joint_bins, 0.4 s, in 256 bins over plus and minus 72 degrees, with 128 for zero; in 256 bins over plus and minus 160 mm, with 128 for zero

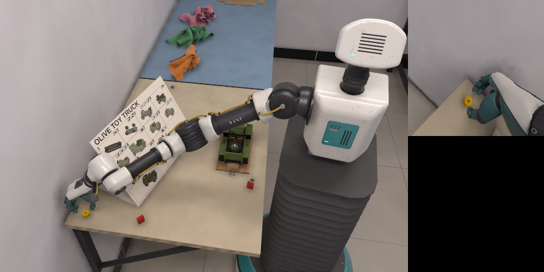R joints 25 59 55 27 -62 47, 397 -779 820, 0 0 -100, 35 -94 0, 39, tips 15 20 124, 23 74 125, 6 74 125, -10 40 66, -22 39 60. Torso joints 276. Base. Camera 959 -150 1877, -68 -22 -70, -31 95 -1

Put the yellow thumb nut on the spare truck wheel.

131 124 121 124 133 126 102 128 128 128 128 128 128 128 128 128 128 128 128 128 128 128 128 128 128 128
